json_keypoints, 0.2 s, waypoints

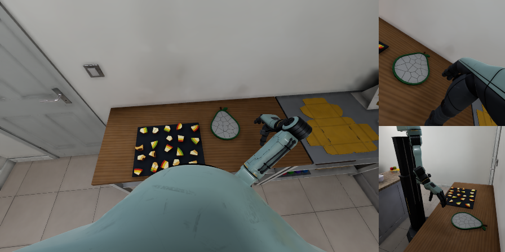R 540 -347 1078, 0 0 -100, 100 0 0, 115, tips 19 -13 148, 27 125 149, 5 126 150, -16 126 145. Base. Camera 102 4 1762, 55 4 -83, 7 -100 0
{"arm": {"points": [540.3, -347.3, 1197.9, 472.4, -347.4, 1078.0, 607.6, -347.4, 1077.7], "thumb": [19.4, -12.8, 147.5], "index": [27.3, 125.1, 149.1], "middle": [5.1, 125.7, 149.9], "ring": [-16.2, 126.1, 145.5]}, "base": [0.0, 0.0, 0.000]}

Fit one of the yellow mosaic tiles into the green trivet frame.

{"arm": {"points": [539.1, -347.4, 1198.3, 471.5, -347.4, 1078.3, 606.7, -347.4, 1078.3]}, "base": [12.0, 0.4, 0.073]}
